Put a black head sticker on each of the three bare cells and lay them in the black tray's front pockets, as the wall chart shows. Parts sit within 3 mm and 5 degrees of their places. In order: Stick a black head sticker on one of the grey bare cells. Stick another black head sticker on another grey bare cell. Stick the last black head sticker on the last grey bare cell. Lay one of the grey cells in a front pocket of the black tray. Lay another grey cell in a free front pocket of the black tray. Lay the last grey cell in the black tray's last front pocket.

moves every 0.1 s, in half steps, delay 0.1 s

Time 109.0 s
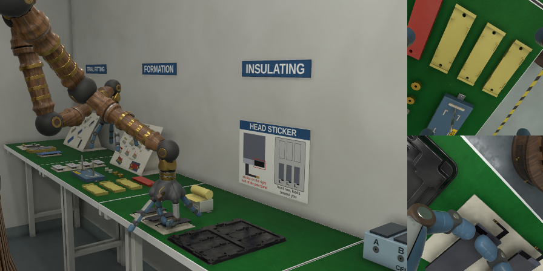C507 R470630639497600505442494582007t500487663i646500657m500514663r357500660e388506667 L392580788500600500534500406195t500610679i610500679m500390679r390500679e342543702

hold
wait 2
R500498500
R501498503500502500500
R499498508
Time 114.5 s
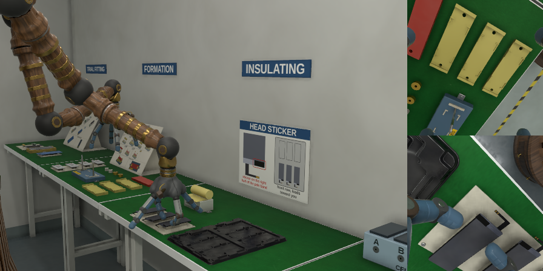C507 R471627642500600505443495582049t500466664i646500657m500534664r357500660e383507667 L392580788500600500534500406195t500610679i610500679m500390679r390500679e342543702

R500498511499502497500
R502498510500502496500
R501498512498500495500
R501498512498500495500
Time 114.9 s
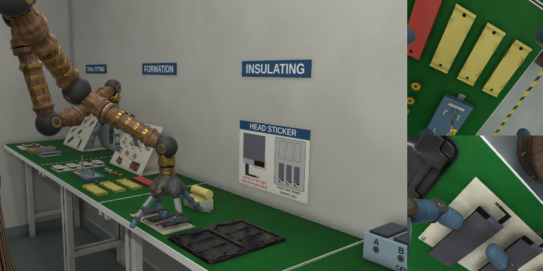C507 R471627644502600504444498583049t500466664i646500657m500534664r357500660e381507668 L392580788500600500534500406195t500610679i610500679m500390679r390500679e342543702

R500498511
hold
R500498500
hold
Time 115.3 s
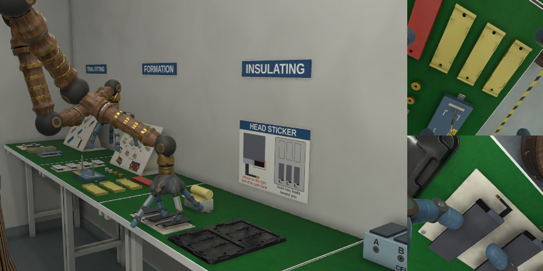C507 R471627646504600503444500583049t500466664i646500657m500534664r357500660e380507668 L392580788500600500534500406195t500610679i610500679m500390679r390500679e342543702

hold
R499510497
R500518500
R501520498
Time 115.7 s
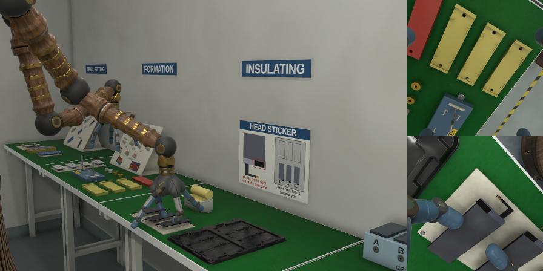C507 R472629647504600503444500583049t500466664i646500657m500534664r357500660e381508667 L392580788500600500534500406195t500610679i610500679m500390679r390500679e342543702

R499514497
R497508497
hold
hold
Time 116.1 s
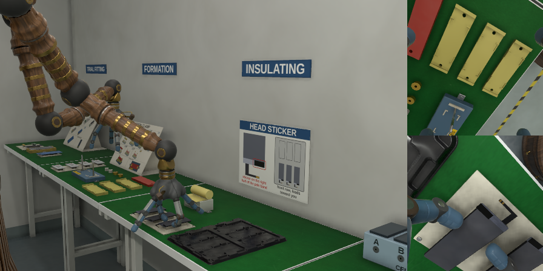C507 R472631646504600503444500583049t500466664i646500657m500534664r357500660e381509666 L392580787500600500534500406195t500610679i610500679m500390679r390500679e342543702

Rt500503499m500497499r497500497
Rt500505499m500495499
hold
Rm500495500
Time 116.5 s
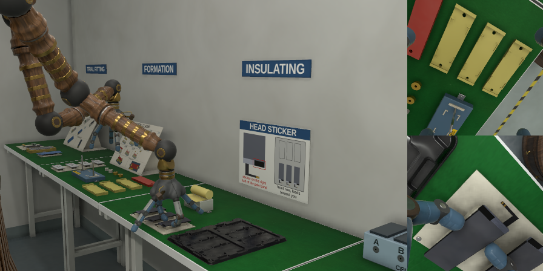C507 R472631647504600503444500583043t500469663i646500657m500531663r358500661e381509666 L392580788500600500534500406195t500610679i610500679m500390679r390500679e342543702

Rt500498500i499500501m500497499
Rt500500498i494500505m500495496r499500499
Ri493500506m500495496r502500502
Rt500505498i492500506m500494498r504500503
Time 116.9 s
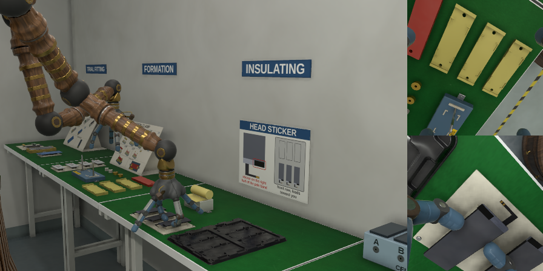C507 R472631647504600503444500583042t500468662i642500661m500529662r360500663e381509666 L392580788500600500534500406195t500610679i610500679m500390679r390500679e342543702

Ri492500506r504500503
Rt500505498i492500506m500494498r505500504
Ri492500505m500493497r508500506
R499498497t500505497i492500505r508500506
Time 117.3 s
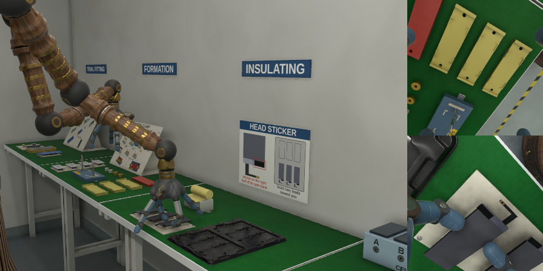C507 R472631647504600503444500583041t500469663i633500668m500529663r365500667e381509666 L392580787500600500534500406195t500610679i610500679m500390679r390500679e342543702

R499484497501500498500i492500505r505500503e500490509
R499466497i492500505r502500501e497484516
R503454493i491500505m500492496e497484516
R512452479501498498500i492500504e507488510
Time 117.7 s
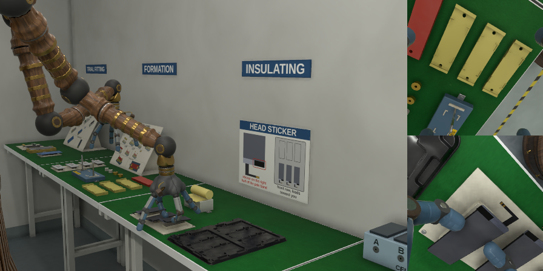C507 R472625646505600504444500583041t500469663i623500674m500529663r375500673e380506669 L392580788500600500534500406195t500610679i610500679m500390679r390500679e342543702

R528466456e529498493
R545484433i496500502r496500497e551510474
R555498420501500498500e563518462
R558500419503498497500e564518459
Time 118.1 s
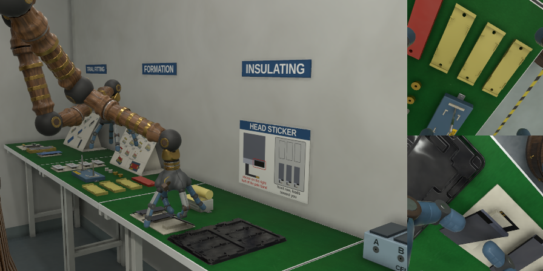C507 R481621634506600504443500582031t500473661i617500677m500523660r376500674e388508665 L392580787500600500534500406195t500610679i610500679m500390679r390500679e342543702

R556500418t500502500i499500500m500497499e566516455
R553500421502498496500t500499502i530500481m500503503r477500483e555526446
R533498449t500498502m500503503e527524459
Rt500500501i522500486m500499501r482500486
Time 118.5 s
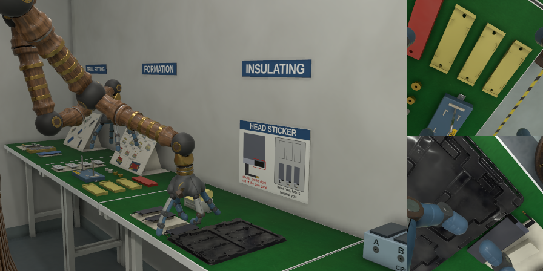C507 R492621619507600505441500581031t500473662i637500665m500523662r363500665e399512655 L393580787500600500534500406195t500610679i610500679m500390679r390500679e342543702

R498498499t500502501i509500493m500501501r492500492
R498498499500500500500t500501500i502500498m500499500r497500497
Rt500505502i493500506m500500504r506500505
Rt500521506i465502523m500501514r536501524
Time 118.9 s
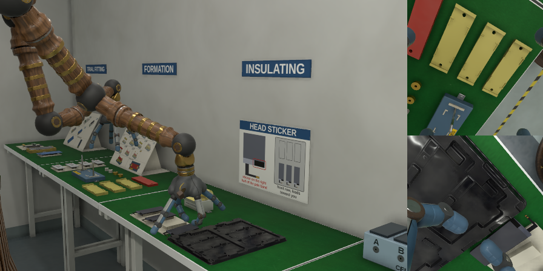C507 R492621619507600505441500581029t500475663i642500661m500523663r356500659e399512655 L392580788500600500534500406195t500610679i610500679m500390679r390500679e342543702

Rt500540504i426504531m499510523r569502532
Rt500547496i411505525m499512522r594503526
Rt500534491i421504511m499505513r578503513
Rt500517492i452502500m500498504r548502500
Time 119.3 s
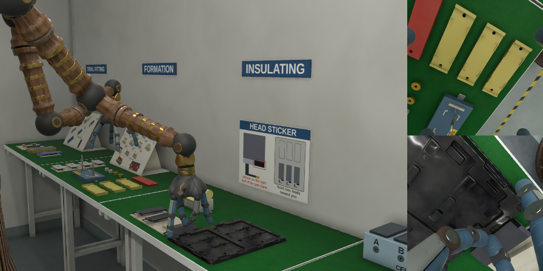C507 R492621619507600505441500581000t500522665i558505692m499536689r447503693e399512655 L392580787500600500534500406195t500610679i610500679m500390679r390500679e342543702

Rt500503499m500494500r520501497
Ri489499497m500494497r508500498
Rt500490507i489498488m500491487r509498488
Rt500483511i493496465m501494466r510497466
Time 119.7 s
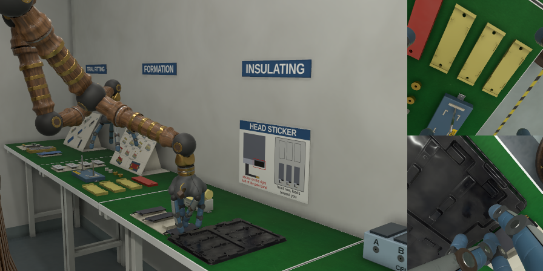C507 R492621619507600505441500581000t500524663i530505687m499529686r469503688e399512655 L392580787500600500534500406195t500610679i610500679m500390679r390500679e342543702

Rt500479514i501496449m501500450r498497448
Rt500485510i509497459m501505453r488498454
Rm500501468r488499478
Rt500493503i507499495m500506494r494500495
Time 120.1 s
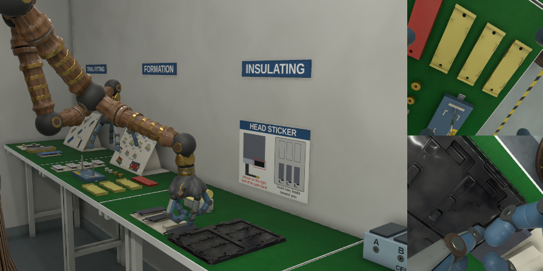C507 R492621619507600505441500581005t500506675i531501637m500531634r469500635e399512655 L392580787500600500534500406195t500610679i610500679m500390679r390500679e342543702

Ri504499496m500503498r497500497
Rt500495503i502500496
R494502508i501500496
R490506522499500502500m500501499
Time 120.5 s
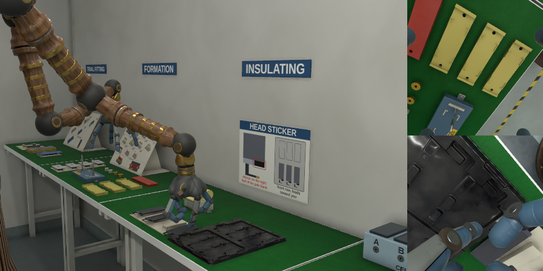C507 R492621620507600506441500581014t500500679i534500633m500534633r466500632e398512655 L392580787500600500534500406195t500610679i610500679m500390679r390500679e342543702

R485512539496500505500
R479516556495500507500e492490514
R477518562494500508500e494488515
R480516555495500507500e495492511
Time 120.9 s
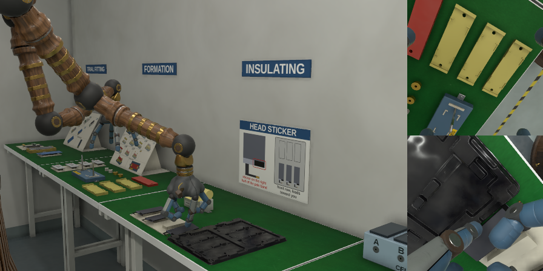C507 R488625631503600502442500581015t500500679i534500632m500534632r466500632e395511658 L392580787500600500534500406195t500610679i610500679m500390679r390500679e341543702

R486516537496500505500
R491514520
R495514507
R498514499
